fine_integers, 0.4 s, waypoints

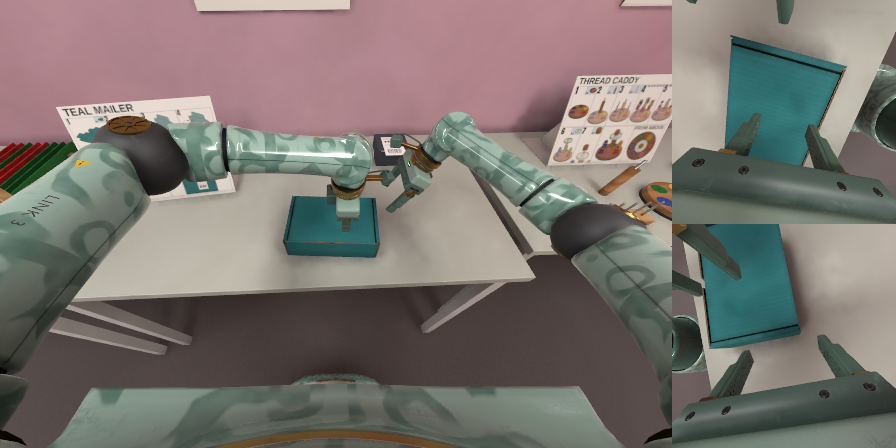R 580 -151 922, 1 47 -89, 100 -2 0, 90. L 502 -26 925, 18 0 -98, -98 1 -18, 62. Base. Head 0 53. Camera 137 -1 1374, 60 0 -80, 0 -100 0
57953,-15073,92174,-19703,-19360,-4871,9014,50228,-2645,92464,-21130,21389,-1922,6219,0,0,0,-21,9258

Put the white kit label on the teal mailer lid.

57977,-15032,92156,-19704,-19360,-4863,9014,50288,-2549,92406,-21134,21393,-1922,6219,4087,-1350,171,-27,9259
